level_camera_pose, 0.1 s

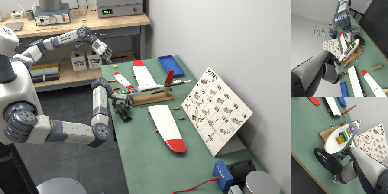R -146 971 1103, 16 94 -30, 89 0 46, 64, tips 15 8 124, 24 86 125, 7 86 125, -10 40 66, -22 39 60. L -235 762 1344, 54 81 21, -45 7 89, 13, tips 15 -28 124, 15 -67 125, 6 -44 74, -10 -40 66, -21 -39 60. Base. Camera 1000, 0 62 78, 100 1 0
R464743526516594470589500546064t500500500i500500500m500500500r500500500l500500500 L441690586554581521455507589013t500500500i500500500m500500500r500500500l500500500 B500500500

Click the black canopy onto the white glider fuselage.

R464746526516594470589500546064t500499501i500499500m500499500
